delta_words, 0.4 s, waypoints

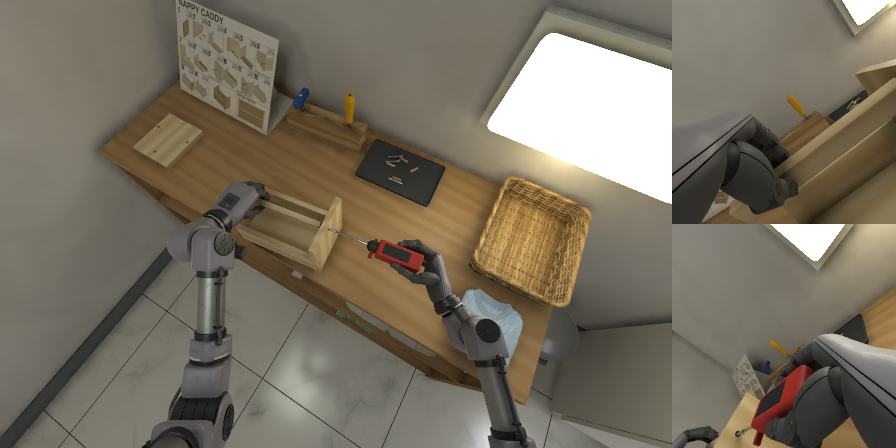R 151 663 216, -92 0 40, 40 0 92, 35, tips 13 20 124, 22 69 125, 5 71 125, -13 72 121, -32 65 109. L -191 675 361, 21 89 41, -40 46 -79, 8, tips 15 -36 124, 21 -59 126, 5 -59 125, -12 -59 122, -31 -59 109. Base. Head 0 66. Camera 1608, 0 91 41, 100 0 0

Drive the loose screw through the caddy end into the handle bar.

R left 3 up 1 away 1 tipleft 1 close 15t511549477i498474491m500484495r500494499l500500500 L right 4 near 1 tipright 1 close 8t508457476i497532482m500510495r500505498l500504499 B500500500
